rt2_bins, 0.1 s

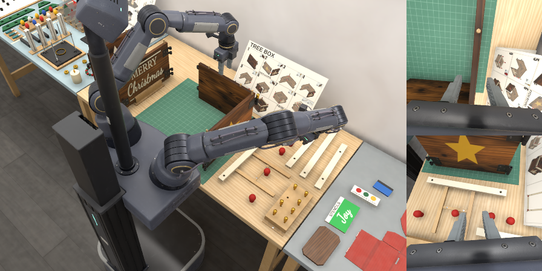R 489 -388 186, -16 56 -81, 96 26 0, 30. L 564 13 268, 0 0 -100, 100 1 0, 46. Base. Camera -450 -743 1313, 49 42 -77, 66 -75 1

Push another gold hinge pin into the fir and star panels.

0 118 111 121 129 128 122 186 128 128 128 128 128 128 149 128 128 128
